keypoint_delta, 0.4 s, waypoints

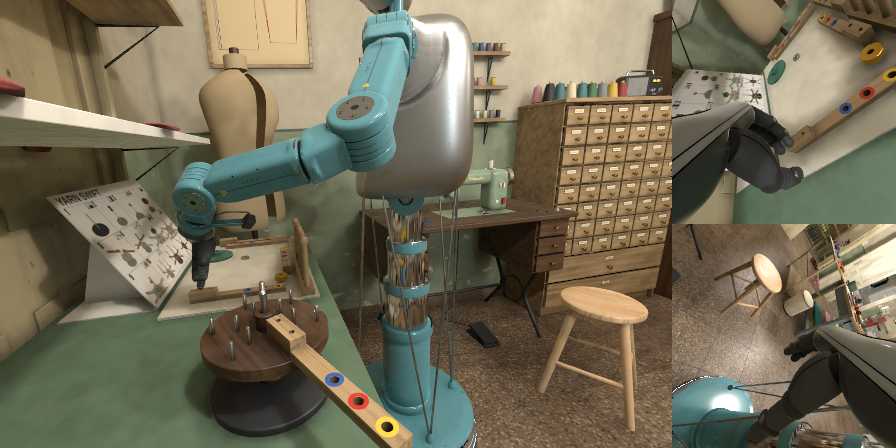R 262 329 1196, -9 96 -27, 98 4 -19, 96, tips 15 -12 123, 21 106 124, 4 106 125. L -293 248 603, -18 98 -7, 42 1 -91, 29, tips 15 -25 124, 24 -69 125, 6 -69 125. Base. Camera 329, -1 24 97, 100 5 0

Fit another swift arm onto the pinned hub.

R500500500t500500500 L484516544480500509503500507t500499500i500500500m500500500 B500500500
